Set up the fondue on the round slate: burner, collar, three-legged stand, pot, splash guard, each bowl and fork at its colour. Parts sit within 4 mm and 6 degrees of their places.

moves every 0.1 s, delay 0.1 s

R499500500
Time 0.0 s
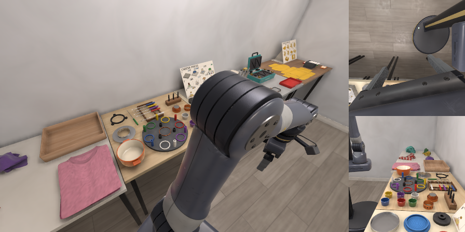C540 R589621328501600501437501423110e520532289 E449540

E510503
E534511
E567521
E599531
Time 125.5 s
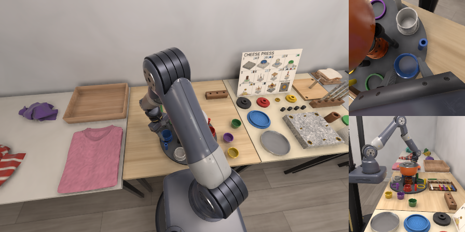C554 R490678344534590473437500422055e495555322 E493554

R501503500
R501504499
R501504499
R501505499
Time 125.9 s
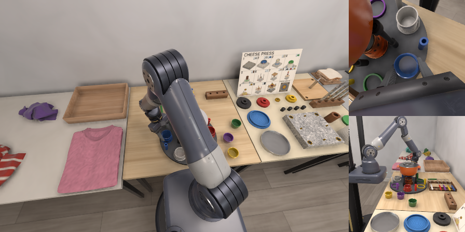C554 R490680344535590473438500422055e495556323 E493554

R501505500
R501505500
hold
hold
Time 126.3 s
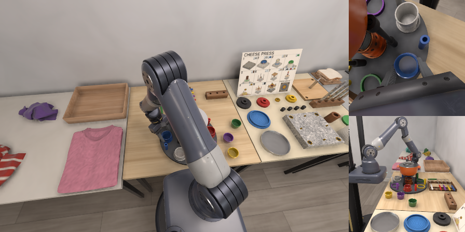C554 R490682344535590473438500422055e494558324 E493554

hold
R501499499500500500513
hold
hold
hold
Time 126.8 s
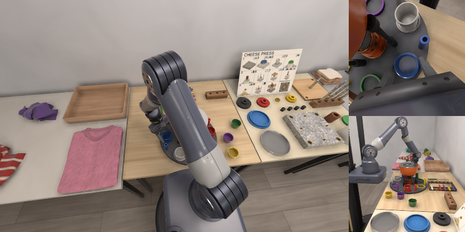C554 R490682344535590473438500422068e494558324 E493554

hold
hold
R500488502499500501500
R500475506
R505465516499501501500
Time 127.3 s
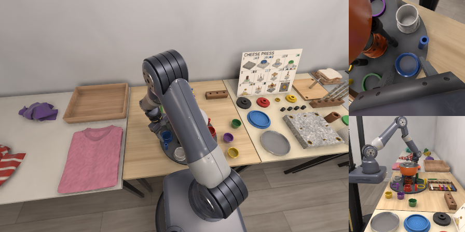C554 R489677345534590472438499422068e496555322 E493554

R512462527499502501500
R520467537499502500500
R525478541499501500505
R530486543499501500500
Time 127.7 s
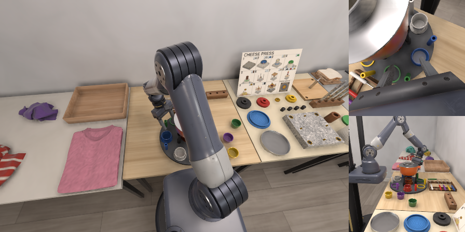C554 R497663360532590470436497423072e505552324 E493554

R534491543500502500500
R537497540
R541499537500501499500
R546501532500501499500
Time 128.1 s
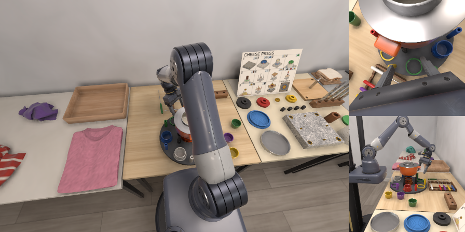C554 R513661377532589468434497425073e513557333 E493554

R549503526
R552504519
R554504511
R555505503501499500500
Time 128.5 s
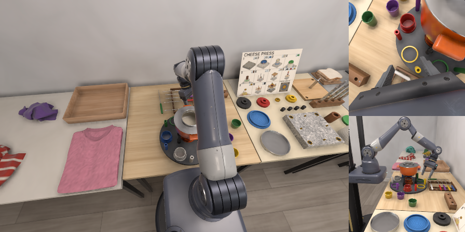C554 R538663386532589468434497425073e525560338 E493554

R555507496
R555509490502499500500
R552509487502498500500
R552510484502498500500
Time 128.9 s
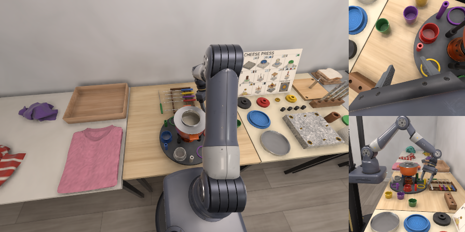C554 R559667383532590471435498424073e537558337 E493554

R551512482
R551512480501499500500
R550512480501498500500
R546510481
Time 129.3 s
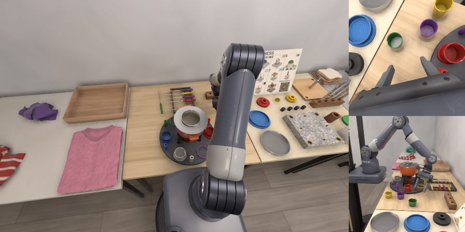C554 R581672375532591473437499423073e549558335 E493554

R543510481501499500500
R534508484
R522505489501499499500
R511502494
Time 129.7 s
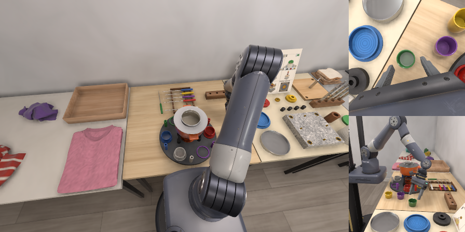C554 R596676368533591474438500422073e558558333 E493554

hold
hold
R500500500
R500501499
R501509498
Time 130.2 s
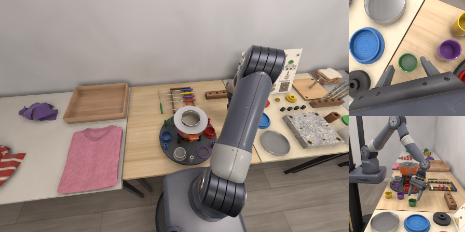C554 R597677368534591474438501422073e558558333 E493554

R502517497500501500500
R503519497
R503517497
R502511498
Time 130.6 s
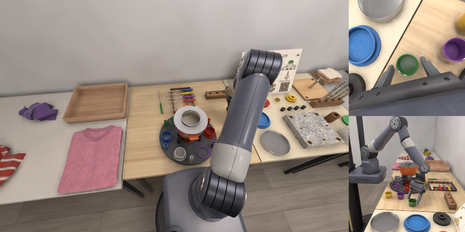C554 R598684367533591474437501422073e560563336 E493554

R501506498
R500502499
hold
R500500499500500500472
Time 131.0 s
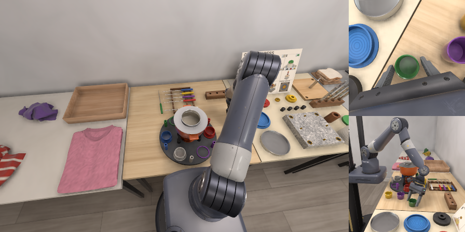C554 R598686367533591474437501422073e561564337 E493554

R500500499
hold
hold
hold
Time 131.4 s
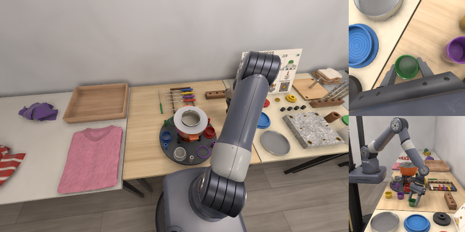C554 R598686367533591474437501422056e561565337 E493554

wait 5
R499499499
hold
hold
hold
R492493502500502500500
R483486505500504500500
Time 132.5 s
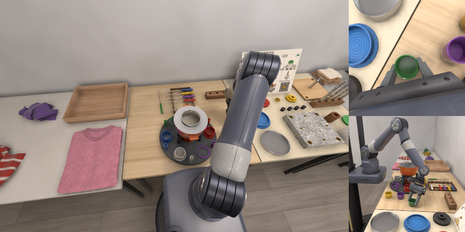C554 R597686367533591474437501423055e560564337 E493554

R474481508500505500500
R468479510500507500500
R461476512500509500500
R457476512500510500500
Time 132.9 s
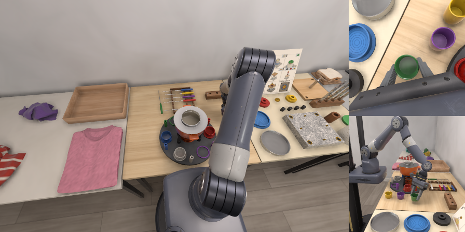C554 R585678371531591471430501429055e551560336 E493554

R454476512500510500500
R450476512500511501500
R448478510500512501500
R449481509500512500500
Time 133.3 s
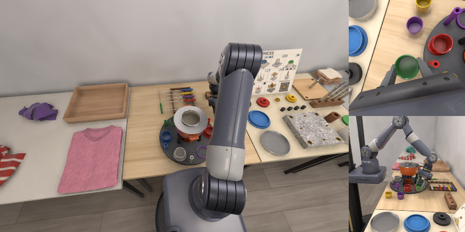C554 R564667377525591467420501441055e541556335 E493554

R447483507500512500500
R446485504500513501500
R445489500500513501500
R446493498500512500500
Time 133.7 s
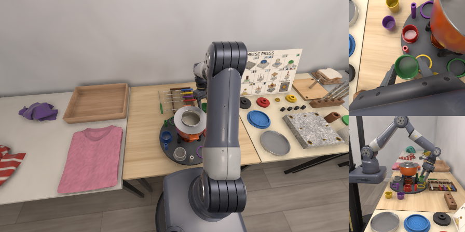C554 R541661379518591462410500457055e531556335 E493554

R447498495500512500500
R449504492500512500500
R453513490500511501500
R458522488500510501500
